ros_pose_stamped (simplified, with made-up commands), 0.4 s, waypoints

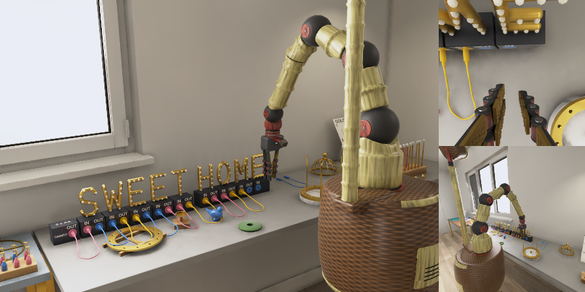R 602 -29 117, 8 0 -100, 1 -100 0, 22. Base. Camera -817 1127 671, 82 -52 -22, -54 -84 -3
pose: {position: {x: 0.6015, y: -0.0288, z: 0.1167}, orientation: {x: 0.999, y: 0.003, z: 0.039, w: 0.002}}
gripper: {position: 0.0225}
base: {forward: 0.0000, left: 0.0000, turn_left: 0.000}

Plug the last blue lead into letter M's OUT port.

pose: {position: {x: 0.6018, y: -0.0283, z: 0.1164}, orientation: {x: 0.999, y: 0.003, z: 0.039, w: 0.001}}
base: {forward: -0.0012, left: -0.0670, turn_left: -0.001}
